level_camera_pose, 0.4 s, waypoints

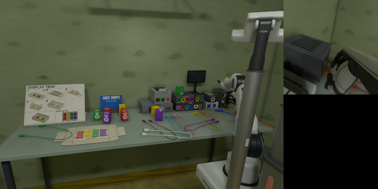R 805 521 1534, -10 92 39, 97 0 25, 12, tips 23 44 154, 25 90 156, 9 63 97, -14 59 85, -31 57 77. Base. Camera 1391, 0 27 96, 100 -1 0
R701630634490592539597500525012t500500500i500500500m500500500r500500500l500500500 B500500500

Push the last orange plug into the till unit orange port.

R703626626493591541598499518010i500499500m500499508r500498509l501500506
